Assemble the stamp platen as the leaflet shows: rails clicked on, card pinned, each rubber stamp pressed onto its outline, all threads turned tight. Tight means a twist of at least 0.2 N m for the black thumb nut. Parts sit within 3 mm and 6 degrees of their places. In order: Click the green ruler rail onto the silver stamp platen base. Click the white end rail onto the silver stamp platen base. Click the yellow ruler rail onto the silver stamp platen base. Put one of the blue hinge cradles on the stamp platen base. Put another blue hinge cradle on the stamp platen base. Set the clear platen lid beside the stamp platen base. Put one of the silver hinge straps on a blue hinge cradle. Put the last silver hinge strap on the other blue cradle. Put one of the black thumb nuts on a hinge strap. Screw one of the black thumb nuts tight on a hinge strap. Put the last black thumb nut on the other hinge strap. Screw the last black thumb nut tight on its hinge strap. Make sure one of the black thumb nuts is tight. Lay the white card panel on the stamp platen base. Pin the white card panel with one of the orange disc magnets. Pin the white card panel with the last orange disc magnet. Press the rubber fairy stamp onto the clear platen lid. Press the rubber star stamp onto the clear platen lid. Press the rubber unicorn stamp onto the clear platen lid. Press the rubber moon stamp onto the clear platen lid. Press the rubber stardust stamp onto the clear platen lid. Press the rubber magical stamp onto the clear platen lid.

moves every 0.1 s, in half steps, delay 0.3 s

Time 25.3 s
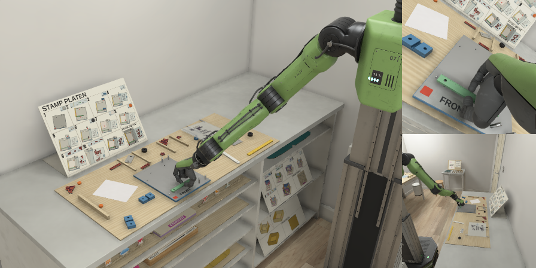C530 R486765612495600496426499568003t518533606i518558608m506545563r490543556e565677623

R500504500501500498500
R501506502
R500508500
R501506502
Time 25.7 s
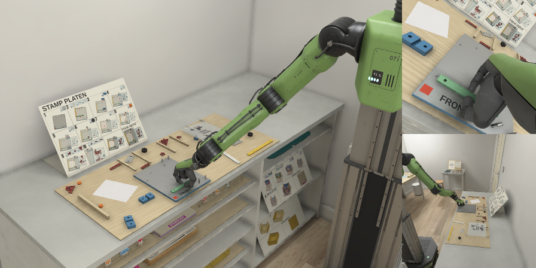C530 R486766612496600496426499567003t518533606i518558608m506545563r490543556e564678622

R502506501t499504498i501494496
hold
R500504500
hold
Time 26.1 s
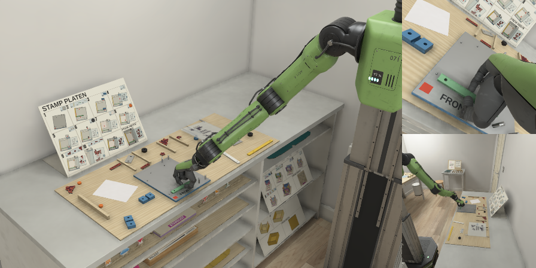C530 R486767613496600496426500567003t518534606i518559608m506545563r490543556e564678621

R502500499502500499500
hold
R500500500500500500500
Rt500507498i502491496m500500501
